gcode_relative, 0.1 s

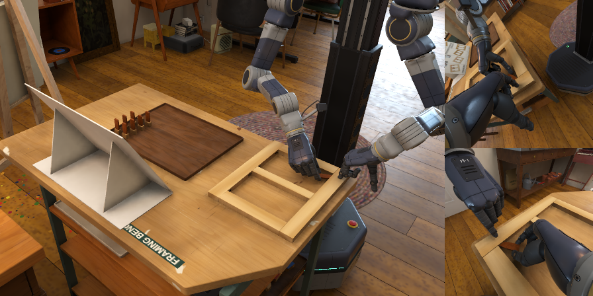R 388 148 15, -29 46 -84, 88 48 -4, 5, tips 15 33 124, 16 61 125, 7 45 63, -11 42 56, -22 41 51. L 366 257 35, 0 7 -100, 0 100 7, 63, tips 15 9 124, 16 -94 127, 6 -44 74, -10 -40 66, -21 -39 60. Base. Camera 1358 513 778, -66 -50 -56, -62 78 3

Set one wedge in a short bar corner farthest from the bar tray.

T1 G91 G1 X0.4 Y0.1 Z-0.3 A0.0 B0.0 C0.0 S6.5
T1 M100 (thumb) 0.0 -2.8 0.6
T1 M100 (index) -0.1 2.5 0.5
T2 G91 G1 X0.0 Y0.0 Z0.0 A0.0 B0.0 C0.0 S60.5
T2 M100 (index) -0.3 -1.1 0.5
